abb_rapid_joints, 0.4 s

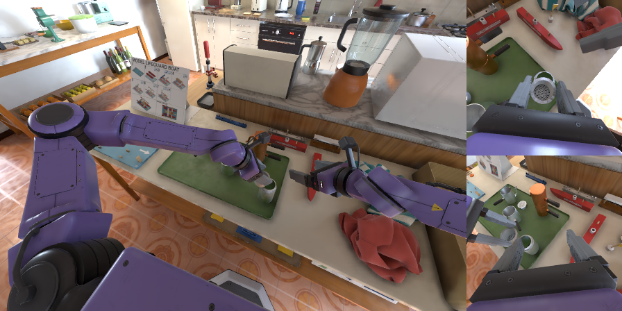R joints 138 52 45 133 58 32 46, 485 -78 217, 56 52 -64, 67 -74 0, 86. L joints 111 51 68 127 71 47 10, 460 41 166, 33 -53 -78, -84 -54 0, 50. Torso joints 670. Base. Camera 123 27 633, 62 23 -75, 34 -94 0
T_ROB_R: MoveAbsJ [137.7,52.4,44.5,133.3,57.6,32.3,46.0], vmax, fine, tool0;
T_ROB_R: g_MoveTo 86.0;
T_ROB_L: MoveAbsJ [111.0,51.2,67.5,126.9,70.7,47.4,10.1], vmax, fine, tool0;
T_ROB_L: g_MoveTo 50.1;
Set_torso [669.6];
Set_base [0.0,0.0,0.0];

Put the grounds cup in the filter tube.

T_ROB_R: MoveAbsJ [137.7,52.5,44.5,133.3,57.7,32.3,46.0], vmax, fine, tool0;
T_ROB_L: MoveAbsJ [109.9,47.2,68.2,124.0,70.5,46.7,11.4], vmax, fine, tool0;
T_ROB_L: g_MoveTo 40.1;
Set_base [0.2,0.0,0.0];
